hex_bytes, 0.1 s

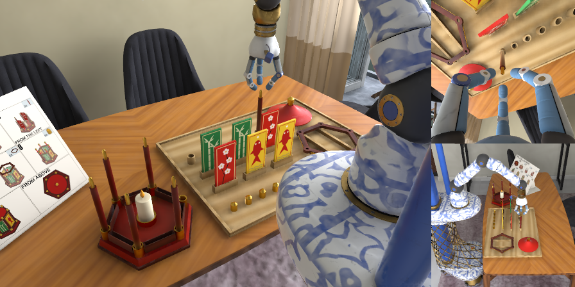R 130 423 932, -1 100 1, -88 -1 47, 31, tips 0 -24 147, 20 12 147, -21 12 146. Base. Camera 1366, -1 57 82, 100 1 0

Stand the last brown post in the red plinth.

7FF7FD874800800800C74800800800800800800800800800800800800
